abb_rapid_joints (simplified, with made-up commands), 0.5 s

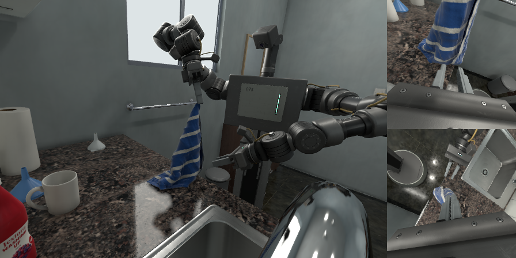R joints 139 37 -115 111 -54 34 -126, 495 -168 305, 14 37 -92, 83 46 31, 2. L joints 93 22 -111 100 -12 15 -100, 511 -70 99, -7 -86 -51, -100 9 -1, 27. Torso joints 744. Camera 1088 99 396, -86 -41 -29, -45 89 7
T_ROB_R: MoveAbsJ [139.1,36.6,-114.8,111.5,-54.3,34.5,-125.7], v10, fine, tool0;
T_ROB_R: g_MoveTo 1.7;
T_ROB_L: MoveAbsJ [93.1,22.3,-111.1,99.7,-12.1,15.0,-100.5], v10, fine, tool0;
T_ROB_L: g_MoveTo 26.9;
Set_torso [744.2];

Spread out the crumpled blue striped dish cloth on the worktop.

T_ROB_R: MoveAbsJ [139.1,36.6,-114.8,111.4,-54.2,34.5,-125.8], v10, fine, tool0;
T_ROB_R: g_MoveTo 0.0;
T_ROB_L: MoveAbsJ [93.7,11.6,-115.3,78.4,-14.3,43.8,-112.2], v200, fine, tool0;
T_ROB_L: g_MoveTo 23.9;
